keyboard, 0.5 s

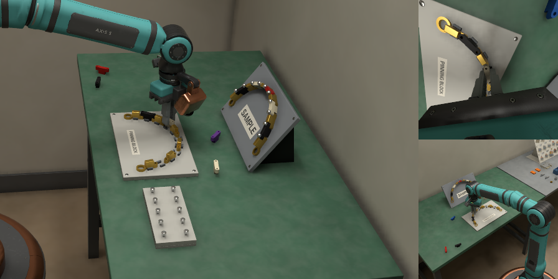R -23 987 1639, 0 100 0, 72 0 70, 10. Camera 1027, 5 54 84, 100 -9 0

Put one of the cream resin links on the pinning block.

> f5 z13
